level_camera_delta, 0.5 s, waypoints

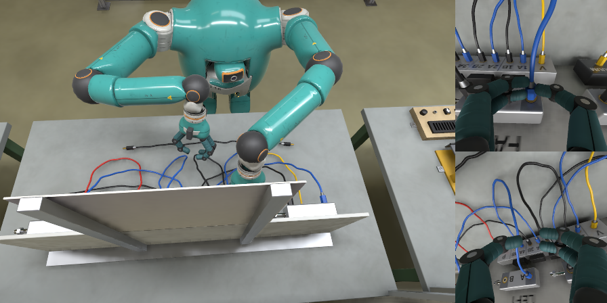R -83 744 348, -8 94 -34, 96 -2 -28, 24, tips 0 -21 129, 12 20 130, -12 20 131. L 75 744 201, 1 96 -27, 100 0 4, 8, tips 0 14 129, 12 -10 130, -12 -13 132. Base. Camera 931, 3 90 44, 100 -3 0

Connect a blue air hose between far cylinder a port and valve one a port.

R500501498500500500501t500499500i500500500m500500500 L501499487499500500492t500481486i500514491m500519489 B500500500
